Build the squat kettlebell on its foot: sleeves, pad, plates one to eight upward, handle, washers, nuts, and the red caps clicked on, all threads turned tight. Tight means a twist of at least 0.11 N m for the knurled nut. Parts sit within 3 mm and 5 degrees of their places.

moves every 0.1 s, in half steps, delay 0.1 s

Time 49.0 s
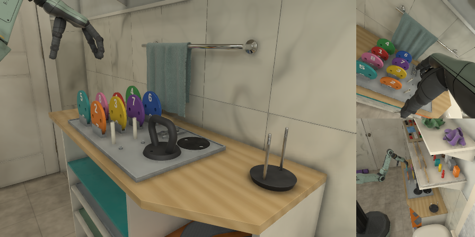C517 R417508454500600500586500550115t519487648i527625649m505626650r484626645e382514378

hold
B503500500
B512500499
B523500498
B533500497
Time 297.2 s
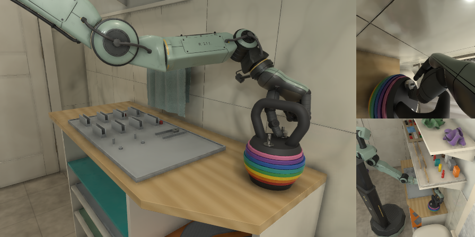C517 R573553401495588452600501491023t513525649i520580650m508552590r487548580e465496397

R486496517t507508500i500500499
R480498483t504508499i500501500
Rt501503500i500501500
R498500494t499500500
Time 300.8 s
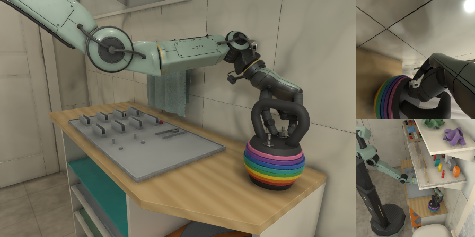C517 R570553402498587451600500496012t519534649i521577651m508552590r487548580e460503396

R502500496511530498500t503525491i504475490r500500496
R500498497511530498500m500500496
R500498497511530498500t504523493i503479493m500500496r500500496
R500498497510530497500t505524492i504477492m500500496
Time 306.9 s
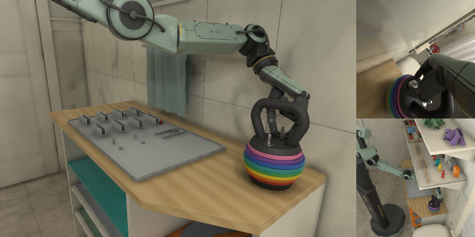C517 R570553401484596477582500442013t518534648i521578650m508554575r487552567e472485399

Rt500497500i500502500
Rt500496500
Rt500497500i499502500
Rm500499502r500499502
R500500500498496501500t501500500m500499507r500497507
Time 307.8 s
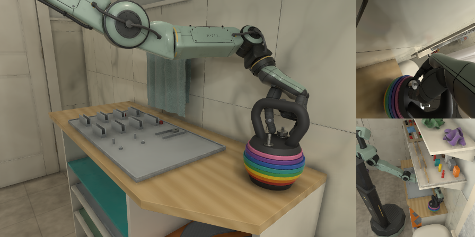C517 R570553402487594468591499459017t519531648i520581650m508551584r487549575e468491399

R494504505477440504500m499500503
R494504502478444505500r500500501
R496502501487466503500t501501500m500501502r500500501
Rm500501502
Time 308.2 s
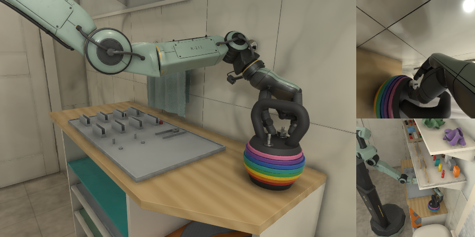C517 R570553402504585448600500507017t519531648i520581650m508551588r487548579e457506395

hold
R500500500500500500500
hold
hold
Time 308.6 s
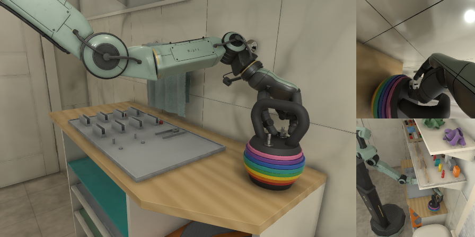C517 R570553402505585447600500509016t519531648i520581650m508552590r487548580e457506395

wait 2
Rt500503500i500497500
R500500500501502502500t500504500i500495500
R502498499506512500500t500504500
R503498497510524499500t500504500i500495500
R503498497511530501500t500503499i500496499
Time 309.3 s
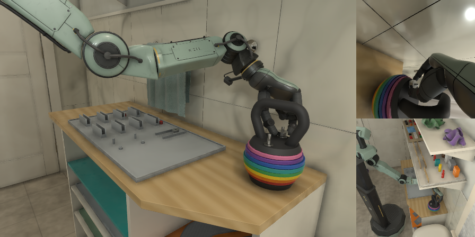C517 R570553402502586449600500505012t520534649i521578650m508552590r487548580e458505396

R502498499511530501500t501513496i502487496m500500497r500500497
R502498499511530498500t503522493i504478492m500499496r500500496
R500498497511530498500t504524492i504476491
R500498497511530498500t505525492m500500496r500500497
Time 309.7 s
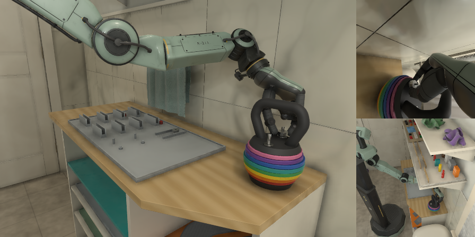C517 R570553402492590457598500482010t518535648i521576650m508552587r487549577e464498397

R500498497510530497500m500500496r500500497
R499496496512530495500m500500496r500500497
R498496494512530495500t506525492m500500496r500501497
R496498493509532495500m500500496r500501497
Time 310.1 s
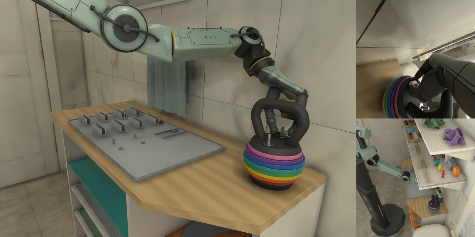C517 R571553402486594468592500460008t518536648i521575649m508552583r487549573e468491399

R496498493509530495500
R495498494506518498500t506524492m500500497r500501497
hold
Rt507524492i503478492m500501498r500501498
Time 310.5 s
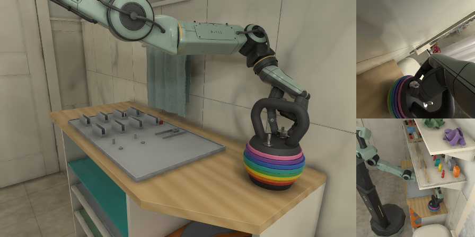C517 R571553402485596478582500443008t517536648i521575649m508552578r487550570e472485399

Rm500502498r500501498
Rt505518495i502483495m500501499r500501499
Rt502506499i501494499m500499500
Rt499500500i500501500m500499501r500499501
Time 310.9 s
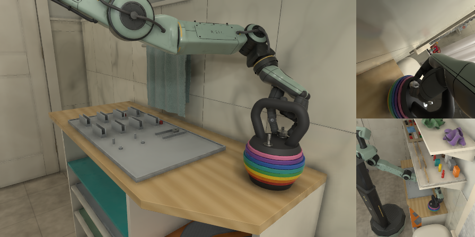C517 R571553402485596478582500443009t518536648i521575649m508553576r487551568e472485399

Rt500499500m500499501
hold
Rt500499500i500499500
Rt500498500i500500499
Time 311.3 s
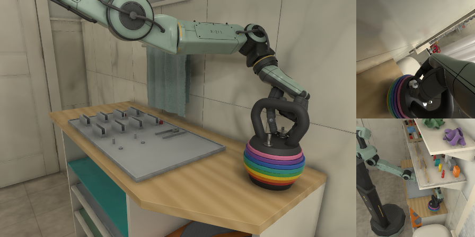C517 R570553401484596478582500443012t518535648i521579650m508552577r487550568e472485399

hold
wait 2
R500498500497496500500
R500500503490474503500
R498502507481452506500
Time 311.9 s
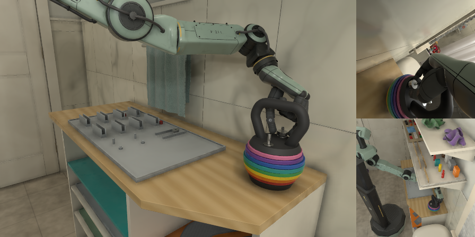C517 R570553401484596477583500444014t518533648i521579649m508552577r487550568e471486399

R495504507478442505500t500499500m500500502r500500502
R495502507475440505500
R494502505475440505500m500500503r500499503
R494504505478444505500t501499500i500501501m500500504r500499503
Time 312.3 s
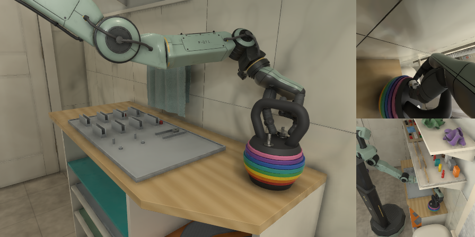C517 R570553402496589454599498488014t518532648i521579649m508552579r487550570e460502397

R496502501487466503500i499501501m500500506r500499505
Rm500499503
R500500500m500500503r500500504
Rt501500500i500501500m500500503r500500503
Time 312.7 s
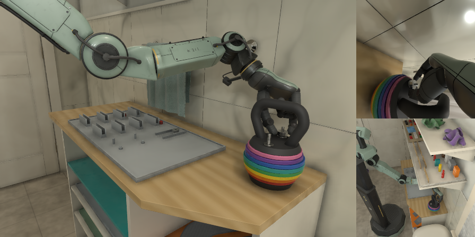C517 R570553402505585447600500509016t518531648i520580650m508551584r487549575e457506395

Rm500501504r500499503
Rm500500503r500499503
Rt500503500i500496500m500501503r500500502
Rt500504500i500495500
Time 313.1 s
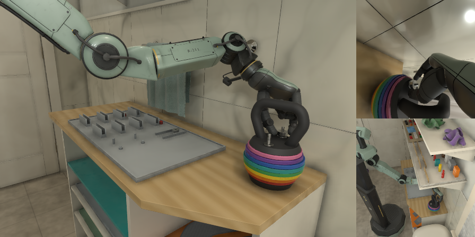C517 R570553402505585447600500509016t519531648i521581650m508552588r487548579e457506395

R500500500503506500500i500495500
R502500499508518501500t500503500i500499500
R503498497511528501500t501504499i501494498
R503498497511530501500t502513497i503485496m500500497r500500497
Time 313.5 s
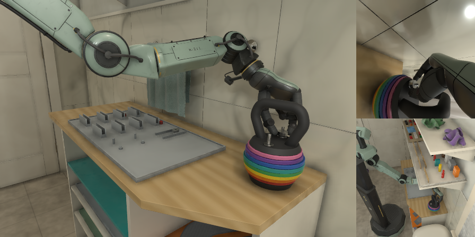C517 R570553402501586450600500502012t519534648i520579650m508552589r487549580e459504396

R503498497511530498500t503521493i504476492m500499496r500500496
R502498499511530498500t503523493i503476492
R500498497511530498500t504524492i503477492m500500496r500500497
R500498497510530497500t505524492m500500496r500500497
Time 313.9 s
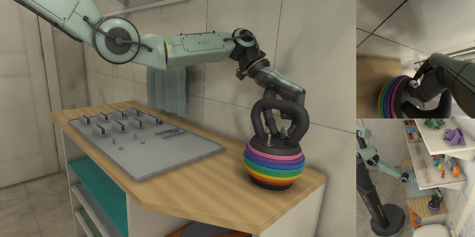C517 R570553402491591459598500479009t517536648i521576650m508552586r487549576e464497398

R500496497510530497500t506524492m500500496r500500497
R499496496512530495500m500500496r500501497
R499498496512530495500t507524492m500500496r500501497
R497498497509530495500
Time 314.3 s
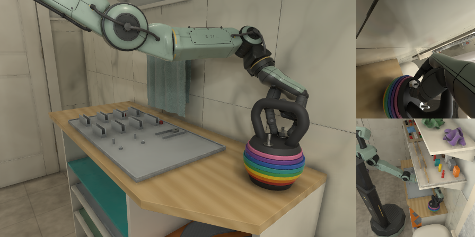C517 R570553402486594470590500457009t517536648i521575650m508552581r487549573e469490399

R497498497507524496500m500501497r500501497
R497498500504512499500
R497498500
Rt507524492m500501499r500501498
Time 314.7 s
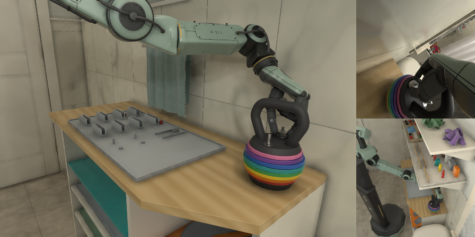C517 R570553401484596478582500443009t517536648i521576650m509553577r487550569e472485399

hold
Rt503512497i501488497r500501500
Rt499500500i500499500m500499501r500499501
Rt499499500i500501500
hold
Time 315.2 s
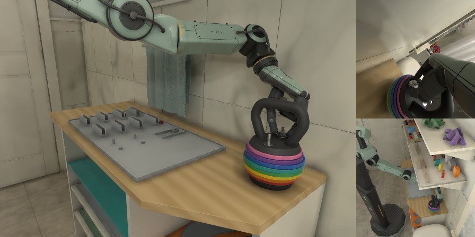C517 R570553401484596478582500443012t517535648i521578650m509553577r487550568e472485399

Rt500499500
Rt500499500i500500499
Rt500497500i500501500
Rt500498500i500501500
Ri500501500
hold
R500500503494486502500
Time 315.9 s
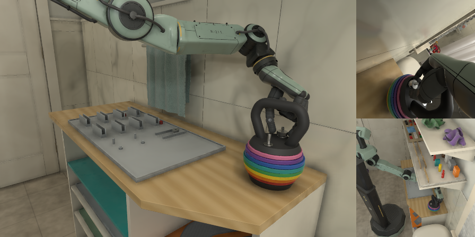C517 R570553401484596478582500443015t517532648i521580650m509553577r487550568e472485399

R500500506484462503500i500499500
R497502505478446505500t501499500i499500500m500500505r500499505
R494502505477440507500t502499500m500500507r500499506
R494502505475440505500i499501500m500499508r500499507
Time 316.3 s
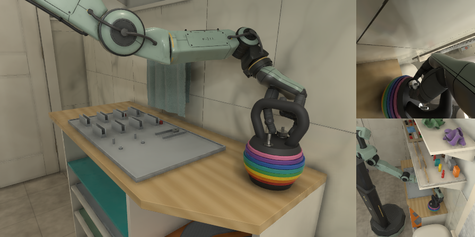C517 R570553402490592462596498470015t517532648i521580650m509552580r487549571e466494398

R494504505475440505500m499500506r500499506
R495502504483454504500m499500505r500499505
R498500501491480502500
Rt501500500
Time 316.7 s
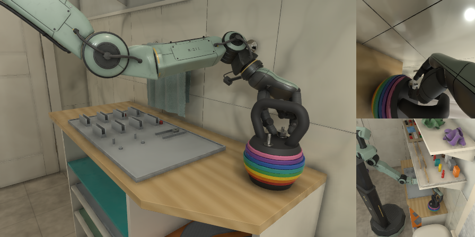C517 R570553402504585447600500508016t519531648i520581650m508552588r487548579e457506396

Rm500501501
hold
R499500498502500499500t500502500i500497500m500500501
R499502498t500504500i500496500m500500501
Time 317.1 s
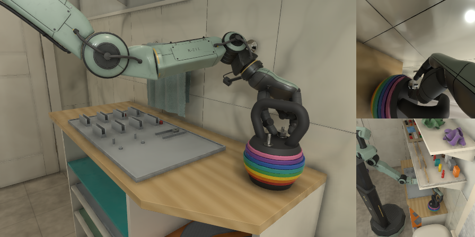C517 R570553402504585447600500508016t519531648i520581650m508553589r487548579e457506395

R500502500506506500500
R503500500508518501500t500503500i501496500
R503500497511528501500t500499500i500499500
R503500497513530500500t502512497i502488497m500500498r500501499
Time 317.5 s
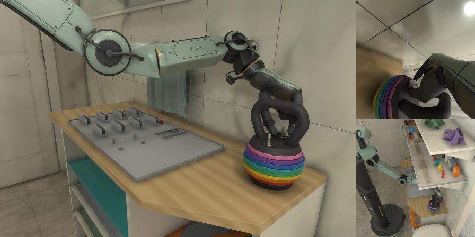C517 R570553402500587451600500499012t519534649i521578650m508552590r487548579e459504396

R503500497511530498500t503525492i504476491m500500496r500500497
R500498497511530498500t504529490i505473490r500500496
R500498497511530498500t503524493i503479493m500500496
R500500497511530498500t505525492i503478492m500500496r500500497
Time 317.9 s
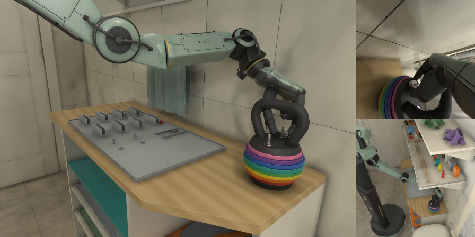C517 R570553402491591461597499476009t518535648i523575650m508552586r487548576e464498397

R500500497511530498500t505523492i502479492m500500496r500500497
R499500493510530497500t505524492i503478492m500500496r500500497
R499500493510530497500t505527490i503474490m500500496r500501497
R496500493510530497500t506530488i504472488m500500496r500501497
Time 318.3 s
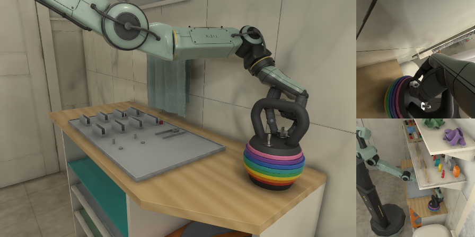C517 R571553402486595471589499455008t518537648i522575649m508553581r487548572e469490399

R496500493507524496500t507532488i504470488m500500497r500501497
Rt509531488m500501497r500501497
R497502497501504502500t508532487
Rt505533487i492477489r500502499
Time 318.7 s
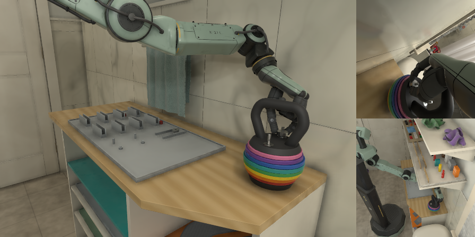C517 R570553402485596478582500443000t518540647i535565647m508553577r487550569e471486399

Ri493486493r500502499
R505496485i496490495
R501494486t505521492i498490496m500500501r500500501
R499496498t502507498i494505502m500499506r500498505
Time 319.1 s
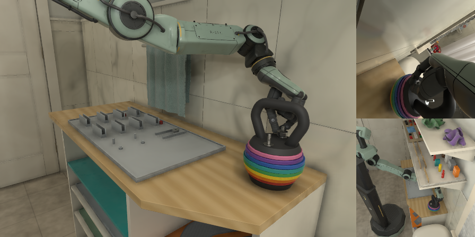C517 R570553404484596478582501443000t520546646i530555644m508554576r487552567e472485400

R501498504t500490502i492520505m500501509r500499506
Rt499481504i493528507m500499511r500497509
R502494493t503484503i494530507m500500508r500498508
Rt503490502i494533507m500499505
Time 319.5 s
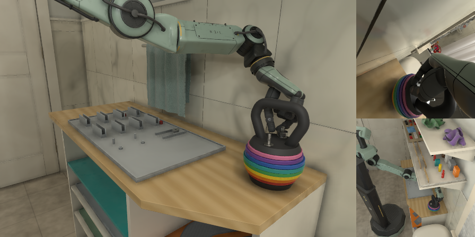C517 R569553406484596478582501443004t518534649i524560645m508553588r487548577e472484401

R504496486499500498500t501496500i493535506
Rt500499500i493537505
Ri493539505
Ri493541504
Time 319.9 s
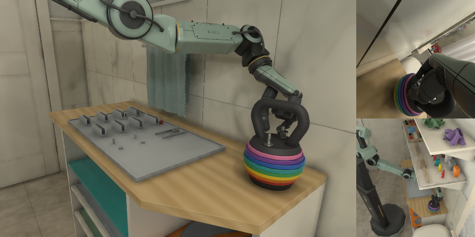C517 R568553407484596478582501443011t519530649i522567646m508552590r487548580e471484402

R508498475i492543503
Ri492540502
R501500489i498504500
Ri503479501
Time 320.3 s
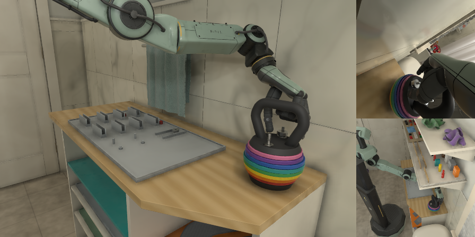C517 R570553403484596478582501442033t519530649i516610650m508552590r487548580e472485400

R499500508i503474500
R499500508i502481499
Rt501502499i501491498
R500500497t501514496i502484496m500500497r500500498
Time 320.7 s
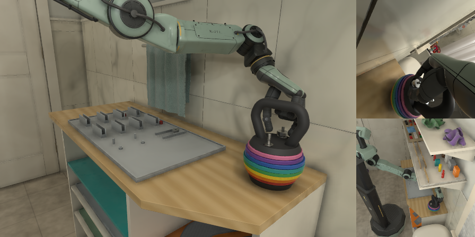C517 R570553405484596478582500443020t519530649i519586651m508552590r487548580e472484401

R500500497496486501500t502516496i503483496m500499496r500500496
R499500498485462505500t502521494i504476494
R496500498480446507500i503479494m500500496r500500496
R496500495478438508500t500509498i502484496m500500496r500500497
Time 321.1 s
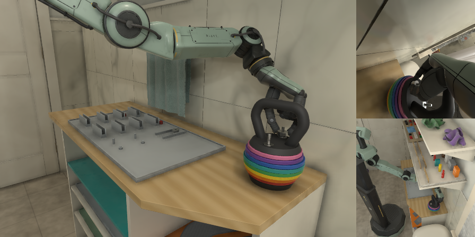C517 R570553404487594468591499459002t522544645i521578649m508551586r487548576e469489400

R495500491480442507500t497501500i500493498m500500496r500500497
R495500488487466503500t496493502i499504501m500500496r500501497
R498500489t495492502i499505501m500500496r500501497
R500500487i499505501m500501498r500501498
